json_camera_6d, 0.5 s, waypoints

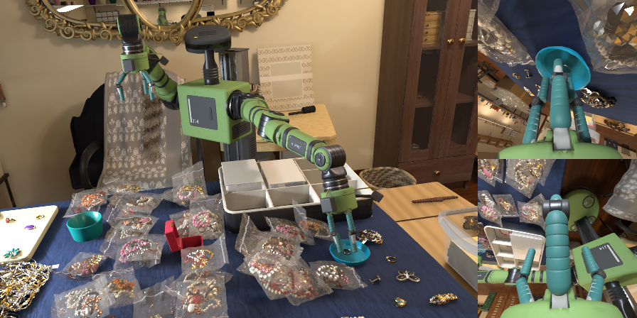R -323 -201 1280, 6 92 38, -80 -18 57, 102. L 279 220 981, 20 98 -6, -25 11 96, 33. Camera 623, -6 -92 -38
{"right": {"position": [-0.323, -0.201, 1.280], "rotation": [-0.598, 0.340, -0.726, -0.799, -0.182, 0.573], "gripper": 0.102}, "left": {"position": [0.279, 0.220, 0.981], "rotation": [-0.947, 0.177, -0.269, -0.253, 0.112, 0.961], "gripper": 0.033}}

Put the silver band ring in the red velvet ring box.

{"right": {"position": [-0.324, -0.202, 1.281], "rotation": [-0.598, 0.340, -0.726, -0.799, -0.181, 0.573], "gripper": 0.102}, "left": {"position": [0.279, 0.228, 0.984], "rotation": [-0.947, 0.176, -0.270, -0.252, 0.115, 0.961], "gripper": 0.033}}
